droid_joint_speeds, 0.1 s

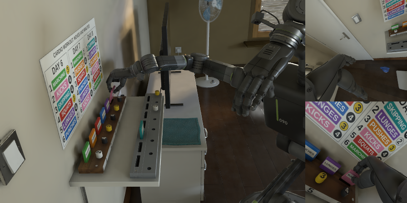R joints 126 85 -97 91 -137 58 -131, 573 -644 948, 33 -33 -88, 73 -50 47, 4, tips 15 36 124, 23 55 125, 6 55 125, -10 43 56, -22 42 51. L joints 154 27 -88 80 99 -99 53, 509 112 1179, 0 0 -100, -100 0 0, 96, tips 15 12 123, 21 -106 124, 4 -106 125, -13 -107 122, -28 -104 102. Torso joints 127. Base. Camera 1011 503 1501, -44 -77 -46, -85 52 -7

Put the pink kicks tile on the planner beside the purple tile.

[-0.01, 0.01, 0.00, 0.00, 0.05, -0.03, -0.15, 1.00, 0.000, 0.000, 0.000, 0.000, 0.000, 0.000, 0.000, 0.000, 0.000, 0.000, 0.000, 0.000, 0.000, 0.000, 0.000, 0.00, 0.00, 0.00, 0.00, 0.00, 0.00, 0.00, 0.00, 0.000, 0.000, 0.000, 0.000, 0.000, 0.000, 0.000, 0.000, 0.000, 0.000, 0.000, 0.000, 0.000, 0.000, 0.000, 0.000, 0.000, 0.000, 0.00]
